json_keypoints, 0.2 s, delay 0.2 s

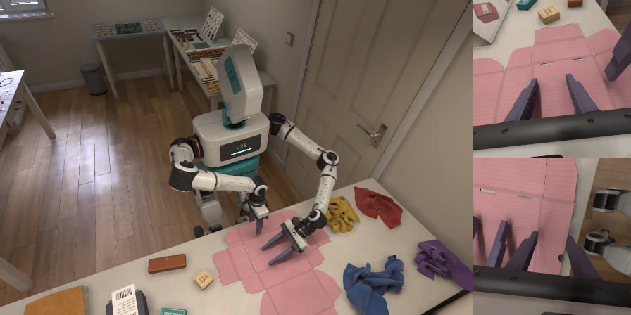R 384 -37 38, 8 -1 -100, -100 5 -8, 58. L 521 -49 19, -4 -80 -60, -100 5 0, 56. Base. Camera 895 -398 1054, -65 32 -69, 43 90 2
{"right": {"points": [374.6, -36.6, 157.8, 422.8, -39.6, 41.3, 345.4, -35.4, 35.1]}, "left": {"points": [525.8, 46.5, 91.7, 483.3, -47.3, 19.2, 559.6, -50.9, 19.4]}, "base": [0.0, 0.0, 0.000]}

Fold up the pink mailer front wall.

{"right": {"points": [390.0, -37.5, 173.5, 438.8, -40.4, 57.5, 363.5, -36.3, 50.5]}, "left": {"points": [523.4, 46.5, 69.0, 480.2, -43.1, -8.2, 556.5, -47.3, -8.3]}}
